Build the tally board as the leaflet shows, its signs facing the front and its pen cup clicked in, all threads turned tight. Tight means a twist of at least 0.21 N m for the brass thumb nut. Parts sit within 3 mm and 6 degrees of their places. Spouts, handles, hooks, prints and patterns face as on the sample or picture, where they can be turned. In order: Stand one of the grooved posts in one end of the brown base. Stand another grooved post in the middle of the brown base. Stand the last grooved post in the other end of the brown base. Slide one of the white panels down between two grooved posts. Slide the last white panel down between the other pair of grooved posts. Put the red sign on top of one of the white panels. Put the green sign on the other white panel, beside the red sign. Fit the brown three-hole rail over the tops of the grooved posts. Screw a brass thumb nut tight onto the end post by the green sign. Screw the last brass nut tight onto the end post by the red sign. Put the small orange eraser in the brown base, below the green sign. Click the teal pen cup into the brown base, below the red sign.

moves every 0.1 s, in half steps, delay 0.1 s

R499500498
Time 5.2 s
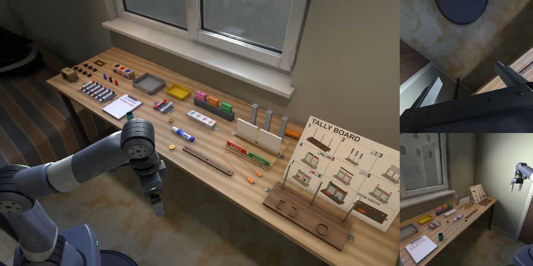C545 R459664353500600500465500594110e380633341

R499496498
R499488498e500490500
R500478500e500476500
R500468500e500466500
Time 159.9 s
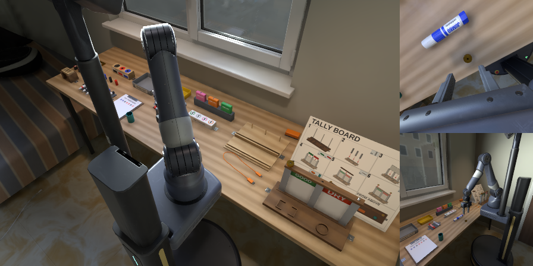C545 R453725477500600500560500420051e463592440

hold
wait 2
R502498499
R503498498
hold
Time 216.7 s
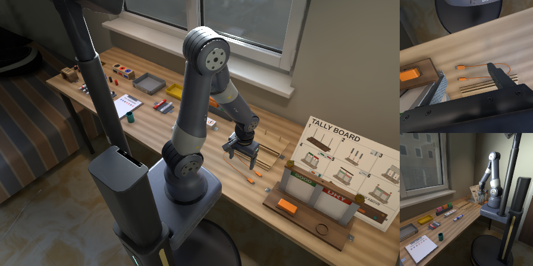C545 R528716424500600499422500562085e498581405

R399502582
R397502583
R395502583
R395500583
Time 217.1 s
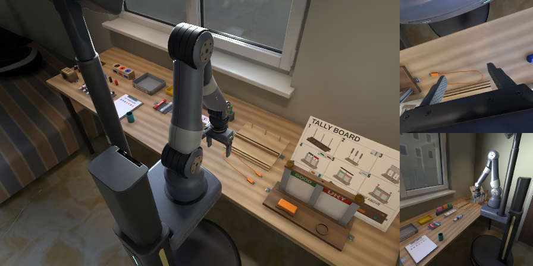C545 R506716441500600500422501562085e488581410

R395500583
R397502583
R396502584
R396502581
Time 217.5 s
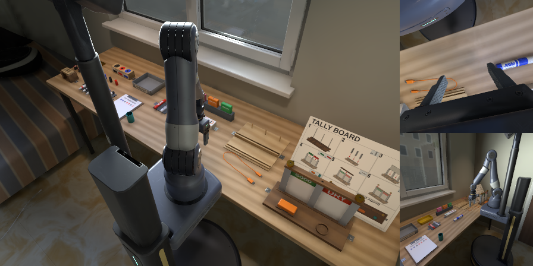C545 R483717459501600500422501562085e480582419

R396500581
R398500580
R399502582
R396502584
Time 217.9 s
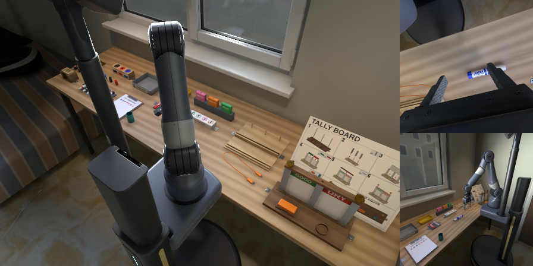C545 R461717476500600500422500562085e471586430

R396500581
R396500581
R396502581
R399504579
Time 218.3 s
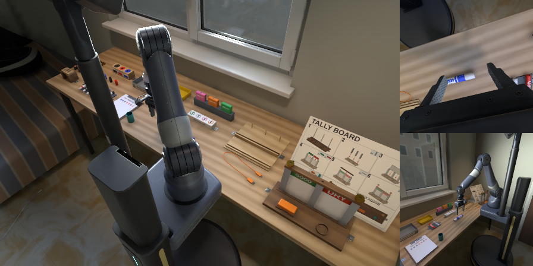C545 R439717494500600500422500562085e459593441

R396504581
R398508580
R399512579
R404518575
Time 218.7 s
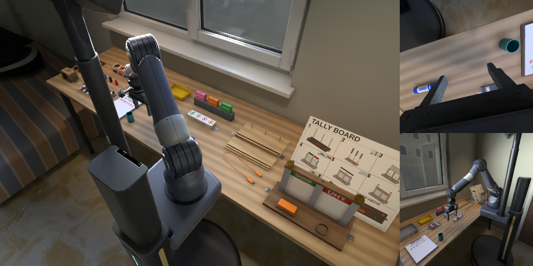C545 R416719512500600500422500562085e448605451

R409522572
R420530563
R435536553
R454538536
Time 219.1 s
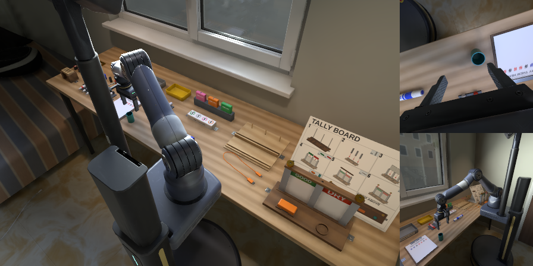C545 R399724525500600500422500562085e436623461

R472538522
R486530511
R495522504
R498510501
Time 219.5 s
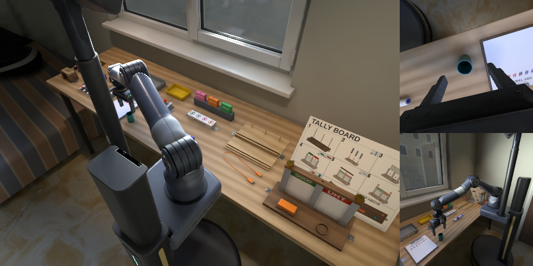C545 R391732531500600500422500562085e432636466

hold
R502498499
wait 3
R503498498
hold
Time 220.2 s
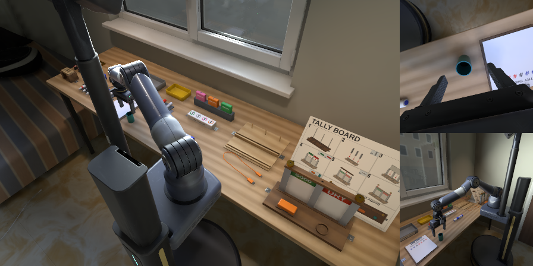C545 R391733531500600500422500562085e432637466

R503496498
hold
R502498499
hold
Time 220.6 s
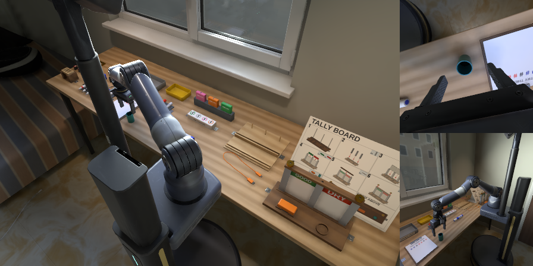C545 R391733531500600500422500562085e432636466

R502504499500500500471
R503512495
R505524493
R503538495
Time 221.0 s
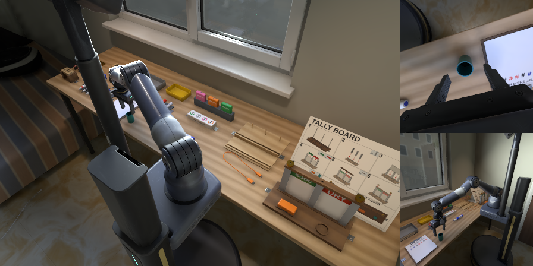C545 R392735531500600500422500562066e432637466

R503542498
R503536498
R502526499
R500520497
